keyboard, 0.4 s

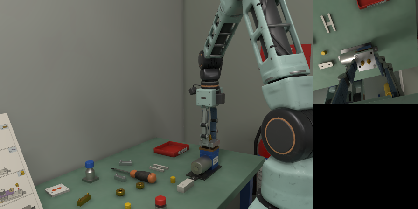R 186 287 979, 1 100 0, 59 0 81, 55. Base. Camera 402, 0 16 99, 100 2 0

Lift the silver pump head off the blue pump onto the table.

> r20 s1 x10
